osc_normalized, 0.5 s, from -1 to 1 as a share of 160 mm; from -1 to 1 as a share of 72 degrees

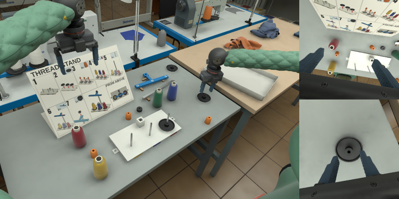R 647 -507 60, 0 0 -100, -34 -94 0, 48. L 795 111 329, 0 0 -100, 0 -100 0, 110. Base. Camera 164 304 745, 57 -48 -67, -59 -80 8

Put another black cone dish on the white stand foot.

[-0.002, 0.006, -0.204, 0.000, 0.000, 0.000, 0.13, 0.000, 0.000, 0.000, 0.000, 0.000, 0.000, -1.00, 0.000, 0.000, 0.000]
